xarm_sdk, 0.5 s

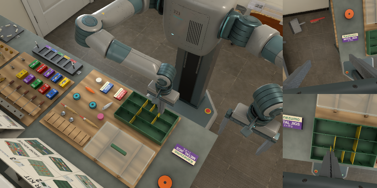R 456 83 94, 0 -1 -100, 1 -100 1, 1. L 494 422 259, 0 0 -100, 0 -100 0, 128. Base. Camera 975 352 1053, -46 -34 -82, -57 82 -1
right.set_servo_cartesian([455.9, 83.0, 93.6, 179.6, 0.1, 0.6])
right.set_gripper_position(6)
left.set_servo_cartesian([493.6, 422.2, 258.6, 180.0, 0.1, 0.0])
left.set_gripper_position(850)
base.move(0.0, 0.0, 0.0)

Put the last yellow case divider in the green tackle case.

right.set_servo_cartesian([435.5, 111.8, 79.8, 179.9, 0.0, 0.7])
right.set_gripper_position(0)
left.set_servo_cartesian([493.6, 421.9, 258.4, 180.0, 0.1, 0.0])
base.move(0.1, 0.1, 0.0)
